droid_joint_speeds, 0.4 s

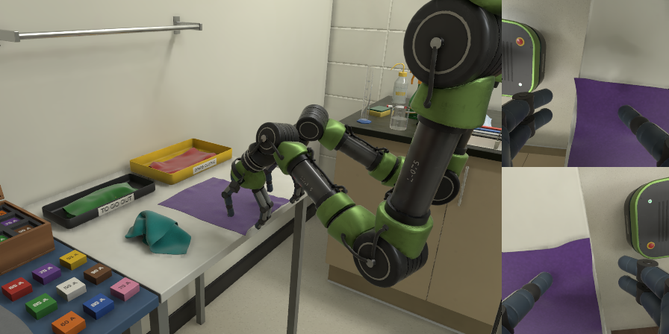R joints -23 4 114 -19 -80 -154, 516 -74 39, 4 0 -100, -99 9 -4, 69, tips 0 -44 146, 12 43 147, -12 43 146. L joints -18 3 116 -15 -79 -160, 518 108 39, 4 0 -100, 100 7 4, 69, tips 0 44 146, 12 -42 147, -12 -42 147. Torso joints 610. Base. Camera -14 890 549, 51 -77 -37, -83 -56 2

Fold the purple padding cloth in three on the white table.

[-0.11, -0.32, 0.12, -0.30, 0.53, 0.25, 0.53, 0.000, 0.010, 0.000, 0.000, -0.011, 0.000, 0.000, -0.008, 0.000, -0.11, -0.33, 0.12, -0.27, 0.57, 0.27, 0.55, 0.000, -0.010, 0.000, 0.000, 0.011, 0.000, 0.000, 0.011, 0.000, 0.000, 0.000, 0.000, 0.000]
